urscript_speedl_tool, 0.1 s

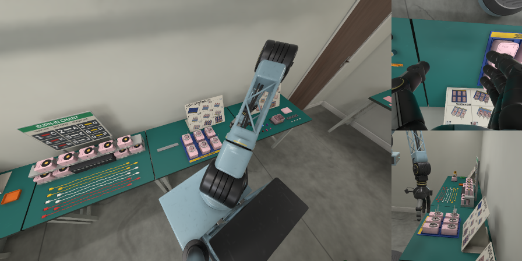R 391 914 724, -1 100 0, -93 0 -38, 110, tips 0 -68 176, 30 65 178, 0 66 179, -30 65 178. Camera 1935, 0 80 60, 100 0 0

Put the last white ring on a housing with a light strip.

halt
